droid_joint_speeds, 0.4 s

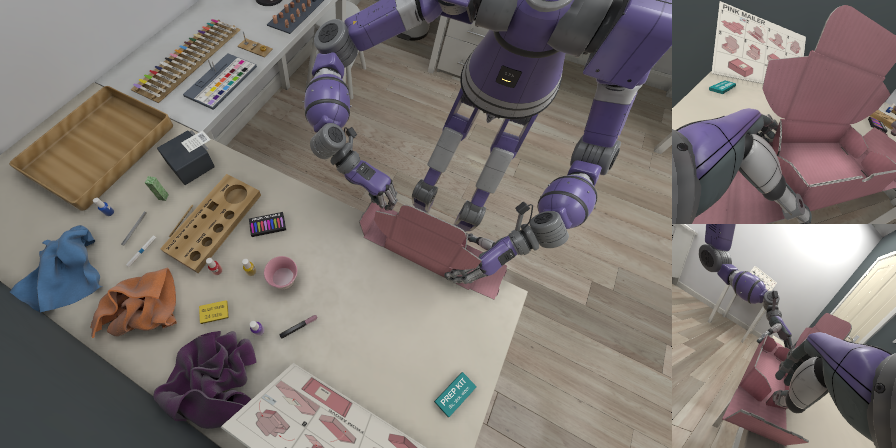R joints 65 55 -58 92 120 -55 -77, 457 -140 876, 3 35 -94, 8 93 35, 15, tips 15 32 124, 24 63 126, 6 62 125, -10 40 66. L joints 20 19 -7 101 59 -47 14, 465 90 809, 3 -77 -64, -100 -2 -3, 96, tips 16 15 122, 21 -118 118, 4 -113 123, -11 -107 122. Torso joints 454. Base. Camera 958 24 1700, -41 -26 -88, -51 86 -2

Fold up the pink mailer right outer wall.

[-0.28, 0.33, 0.13, 0.16, 0.25, 0.18, -0.18, 0.72, 0.000, -0.013, 0.000, 0.000, 0.013, 0.000, 0.000, 0.014, -0.001, 0.000, 0.000, 0.000, 0.00, -0.01, -0.01, -0.01, -0.01, 0.01, 0.00, 0.00, 0.000, 0.017, -0.008, 0.001, -0.016, -0.012, 0.000, -0.017, -0.012, -0.002, -0.017, -0.012, 0.000, 0.000, 0.000, 0.000]
